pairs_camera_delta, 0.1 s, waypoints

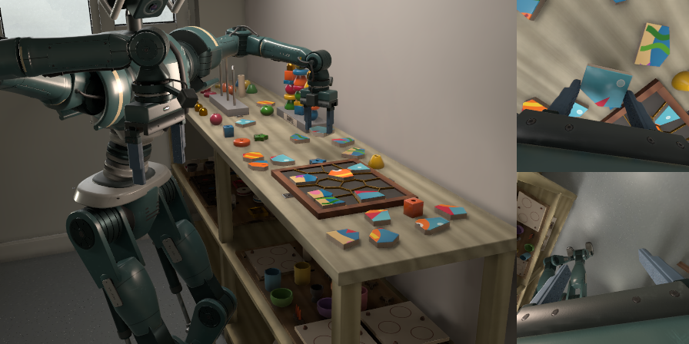R -173 -10 1056, 3 94 33, -44 31 -84, 110. L 189 -139 1876, 3 94 33, 75 19 -63, 70. Base. Camera 597, -3 -94 -33

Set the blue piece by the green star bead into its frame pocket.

R: position x=+0 y=+0 z=+0 | L: position x=+46 y=+37 z=-109 rotation rx=+0.1 ry=+8.7 rz=+3.0 grip=-4 | base forward=+0 left=+0 turn_left=+0.0
